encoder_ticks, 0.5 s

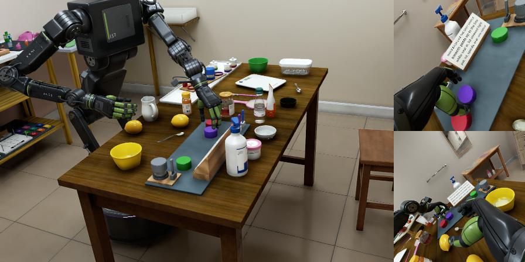R joints -36 52 0 124 36 0 86, 378 -225 913, 41 88 -26, 90 -43 -1, 66, tips 15 6 125, 21 87 125, 4 87 125, -12 88 122, -27 86 110. L joints 51 -7 -43 51 12 -62 28, 626 -48 821, -1 1 -100, -97 24 1, 66, tips 15 -6 125, 24 -87 125, 6 -87 125, -10 -40 66, -21 -39 60. Torso joints 438. Base. Camera 1586 -1137 1514, -61 65 -45, 75 65 -9
1642,2639,2045,3459,2461,2044,3022,66,15,6,125,21,87,125,4,87,125,-12,88,122,-27,86,110,2624,1965,1554,2633,2187,1341,2362,66,15,-6,125,24,-87,125,6,-87,125,-10,-40,66,-21,-39,60,438,0,0,2048

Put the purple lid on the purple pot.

1642,2640,2046,3460,2462,2044,3023,66,15,6,125,21,87,125,4,87,125,-12,87,122,-28,89,109,2636,1969,1518,2588,2213,1384,2375,58,15,-9,125,24,-85,125,6,-85,125,-11,-40,66,-20,-39,60,438,0,0,2048
